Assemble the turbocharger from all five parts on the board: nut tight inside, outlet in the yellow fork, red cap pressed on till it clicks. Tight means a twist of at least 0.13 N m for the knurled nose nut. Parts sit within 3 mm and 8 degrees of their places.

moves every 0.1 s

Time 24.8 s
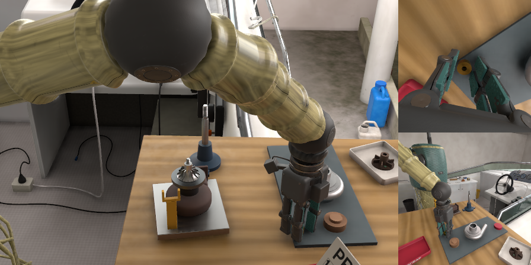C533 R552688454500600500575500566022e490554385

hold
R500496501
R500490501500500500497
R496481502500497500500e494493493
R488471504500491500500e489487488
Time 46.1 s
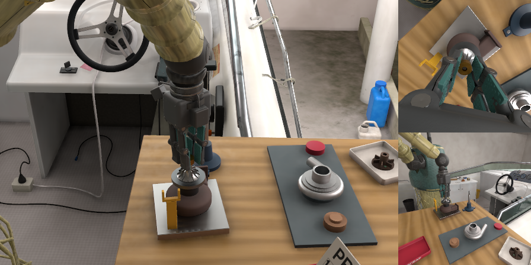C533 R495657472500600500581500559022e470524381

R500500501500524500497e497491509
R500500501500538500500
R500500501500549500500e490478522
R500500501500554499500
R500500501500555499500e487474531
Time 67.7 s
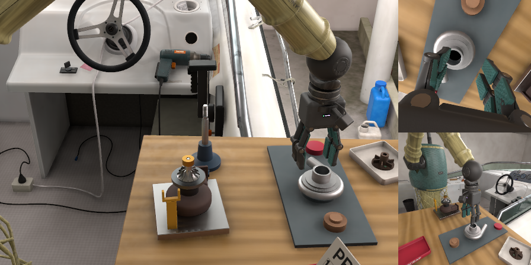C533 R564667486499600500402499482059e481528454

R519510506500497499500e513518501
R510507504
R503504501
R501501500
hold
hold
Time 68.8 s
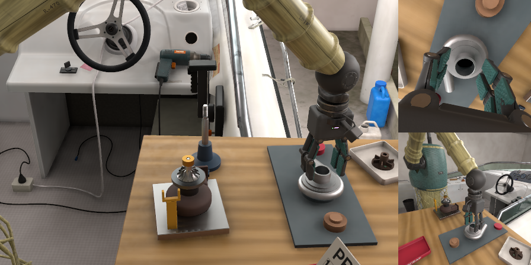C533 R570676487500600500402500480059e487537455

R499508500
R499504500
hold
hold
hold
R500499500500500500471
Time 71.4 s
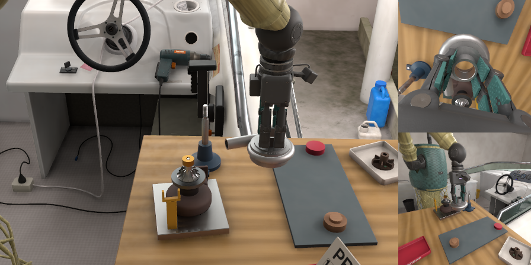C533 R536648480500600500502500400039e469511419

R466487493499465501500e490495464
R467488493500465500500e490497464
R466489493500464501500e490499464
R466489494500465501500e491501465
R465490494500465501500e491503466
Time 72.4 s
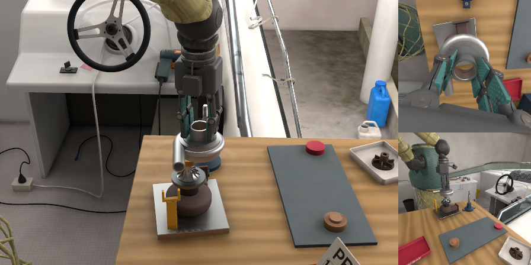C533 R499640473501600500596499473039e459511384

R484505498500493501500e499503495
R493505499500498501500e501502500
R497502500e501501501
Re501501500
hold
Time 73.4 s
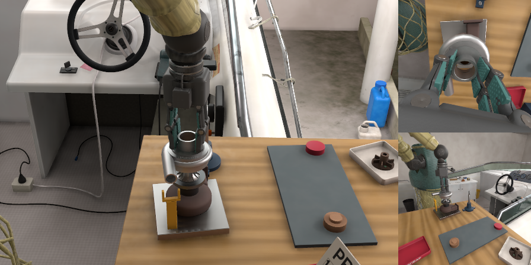C533 R495647472500600501598500480039e461513385

R499516500e509506507
R499512501e507504505
R499508500e505503504
R499507500e504503504
R500506500e503502504
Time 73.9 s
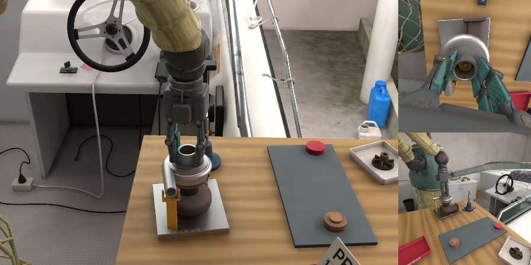C533 R494654472500600501598501480039e465515388

R500506500e503502504
R500505500e503502503
R499504501e503502503
Re501501501
R499500500
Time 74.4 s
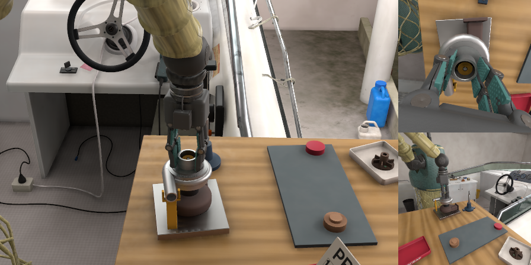C533 R494657472500600501598501480039e466516390

hold
hold
R500501500500500500527
hold
hold
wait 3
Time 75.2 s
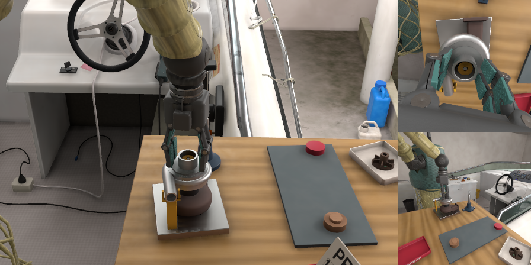C533 R494658472500600501598501480066e466517390

hold
hold
R500498501
R500493501
R500487501
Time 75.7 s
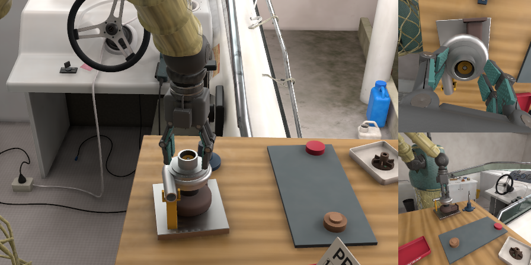C533 R495657472500600501598501480066e466516389

R504483504
R511483508
R523489517e508504508
R535496525e518510519
R541503530e524514527
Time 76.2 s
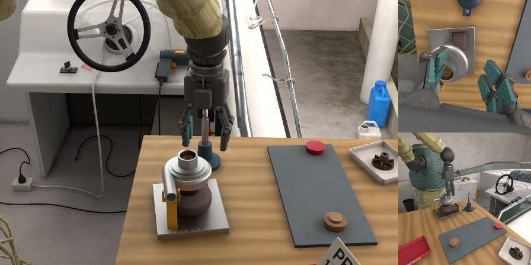C533 R506650481499600501598501480066e468517392

R543507531e525516531
R543510532e525519532
R543512532500500499500e525521533
R543514531e524522533
R542515531e523523532
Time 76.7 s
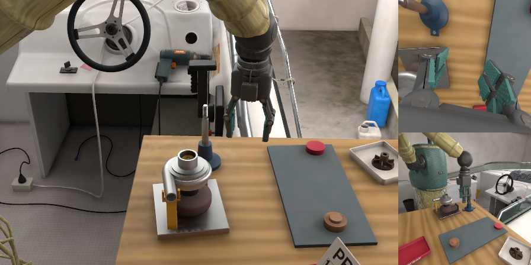C533 R530656497499600500598501480066e482528410

R541516530e522526533
R542517530e521528533
R542518530500501499500e520530533
R542519530e519532534
R541521530e517534535
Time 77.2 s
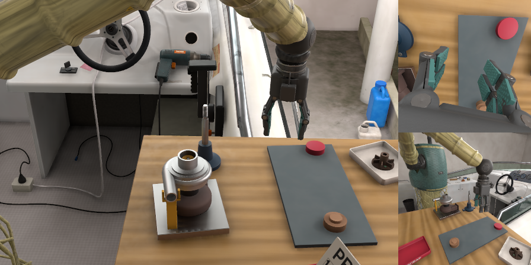C533 R553666514499600500598501479066e493544428

R540522530e516536535
R539522528e514537535
R538523527e512538536
R532523523e509536530
R524521517500500498500e507531523
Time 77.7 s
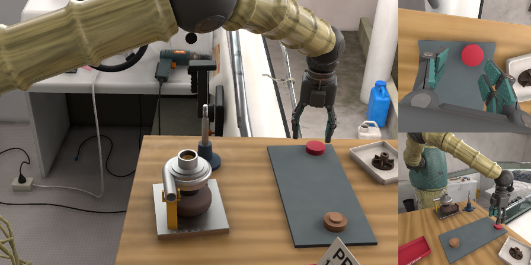C533 R572678528499600500598501479066e501564446

R514516510
R507510505
R503505502
hold
hold
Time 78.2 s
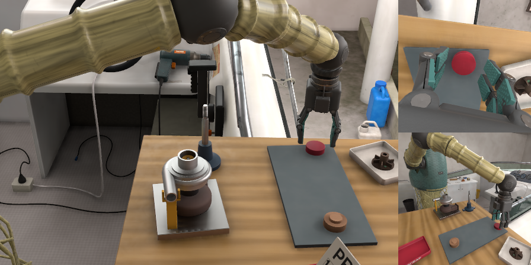C533 R575682530500600500598500479066e502571450

hold
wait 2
R499503499
R499506498
R499510498
R500512499
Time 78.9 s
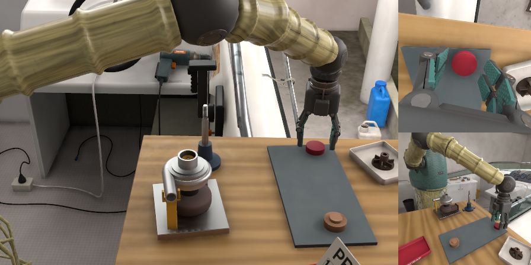C533 R575684529500600500598500479066e502571450

R500510500
R500506500
hold
R499501500
hold
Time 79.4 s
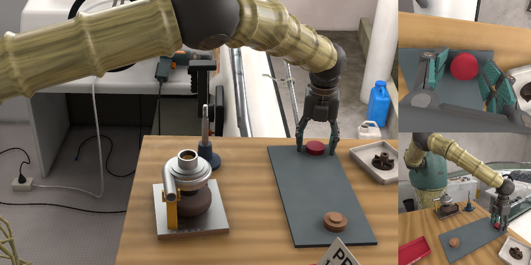C533 R575688529500600500598500479066e502573451

hold
R500499500500500500472
hold
hold
hold
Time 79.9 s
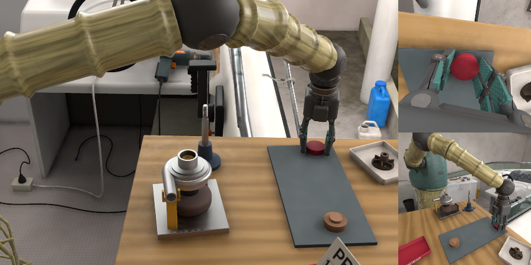C533 R575688529500600500598500479046e502573451

hold
hold
R500499500
R500494500500500500490
R499488499
R493482496
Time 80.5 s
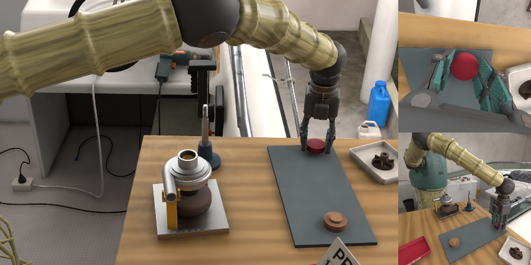C533 R575685529500600500598500479045e502572450

R485479490
R475476483e494468475
R467474477e492463468
R463474474e489461466
R461476472e487463467
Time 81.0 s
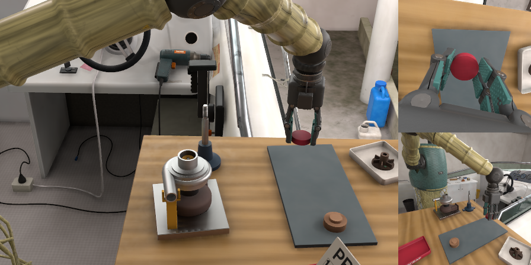C533 R561673519501600501598499479045e498553437

R460478472e485465467
R460479472e484468468
R460480472e482469469
R459481471e481471469
R459481472e480472469
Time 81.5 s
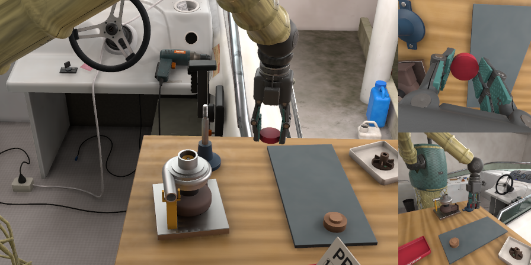C533 R539662504501600501598499479045e488535419

R459482471e479474469
R458483471e478476469
R459483471e477477470
R459484471e476479470
R458485471e475481470
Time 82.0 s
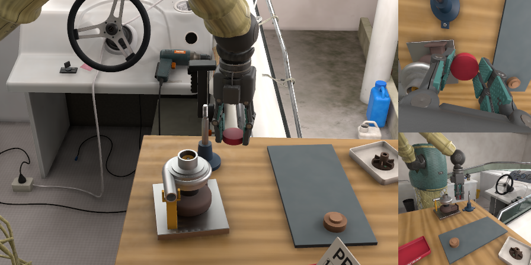C533 R517653488501600501598499479045e475521402

R458488470e475483470
R460490472e476485472
R466494476e480489477
R473498481e485493482
R483503488
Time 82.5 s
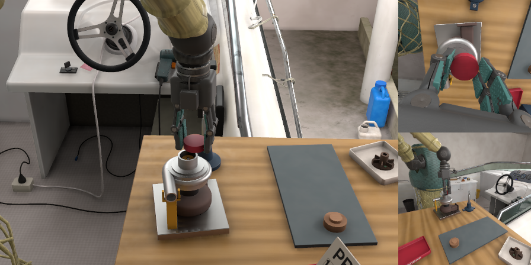C533 R497648474501600501598499479045e463514388

R491505494
R496504498
hold
hold
hold
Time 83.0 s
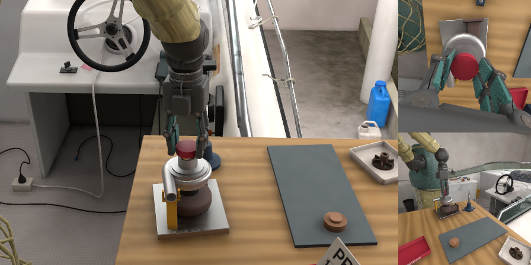C533 R494650473500600500598500479045e462513388

R500502501
R500505501499500500500
R500506500
R500505500
R499505500
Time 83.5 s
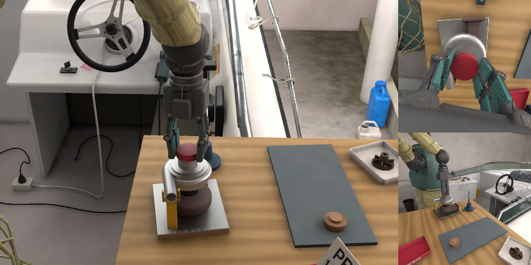C533 R494652473500600499598500479045e463514389

R499506500
R500507500
R500506501
R500504501
hold
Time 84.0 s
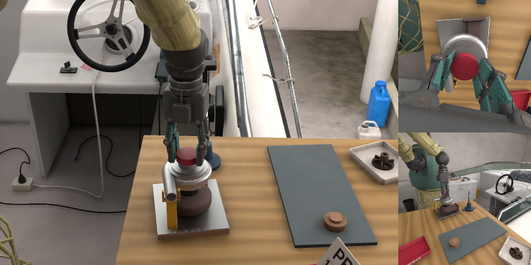C533 R494655473500600500598500479045e465514391

hold
R500507500
R500511500
R500515500
R500519500e510508507
R500519500
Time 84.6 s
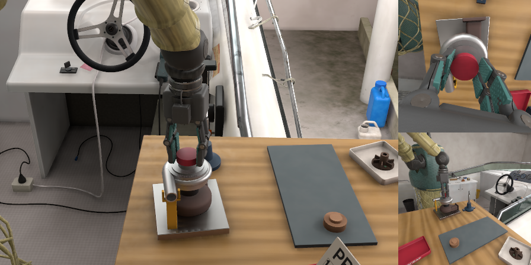C533 R494655473501600499598499479045e465514391

R500518500
R500514500
R500509500
R500505500
R500502500
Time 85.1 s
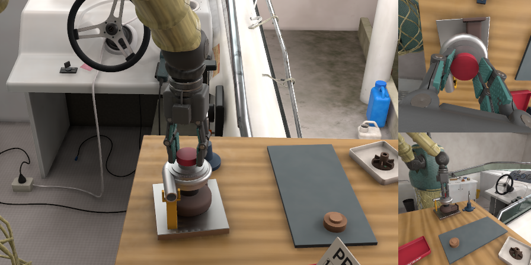C533 R494655473500600500598500479045e465515391

R500501500
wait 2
R500501501500499500535
hold
R500501500499500500500
hold
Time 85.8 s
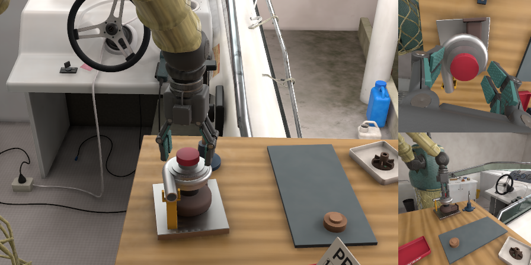C533 R495655473500600500598500480081e465515391

hold
hold
R499496500
R499490501
R497478501e489494487
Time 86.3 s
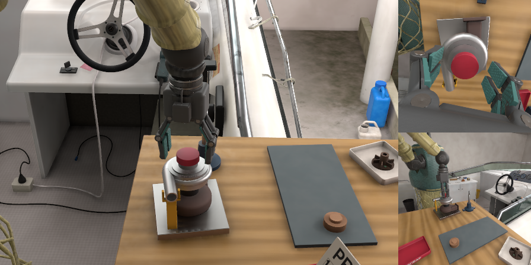C533 R494653473500600499598500480080e464514390

R494464500e481491480
R486457499e474487478
R476456500e470485479
R471463501
R470474500500500501500
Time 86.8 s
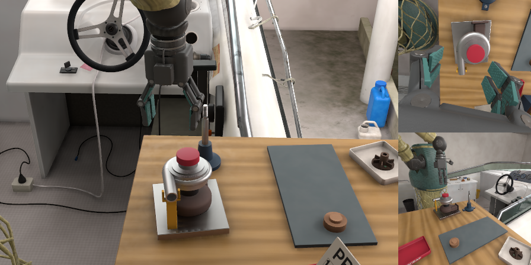C533 R485632473501600500598499480080e450507380

R475484500
R482492500
R490497500
R496499500
hold
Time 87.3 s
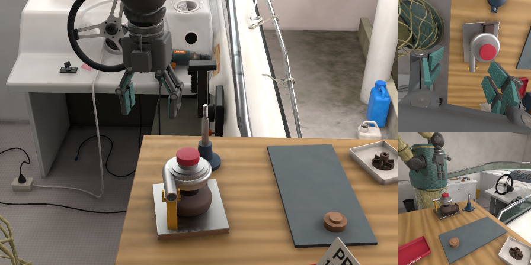C533 R477628472500600500598500480080e444504377

R500500500
hold
hold
hold
hold
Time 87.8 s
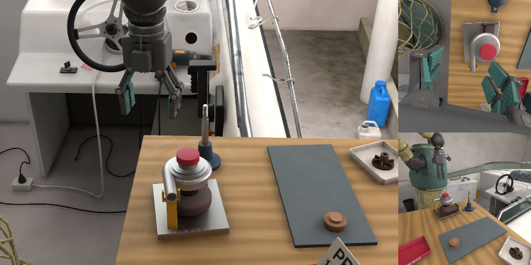C533 R477628472500600500598500480080e444504377

hold
hold
hold
hold
hold
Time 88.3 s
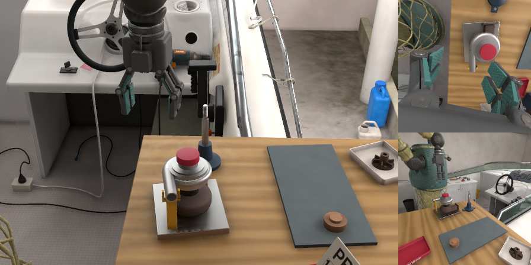C533 R477628472500600500598500480080e444504377

done
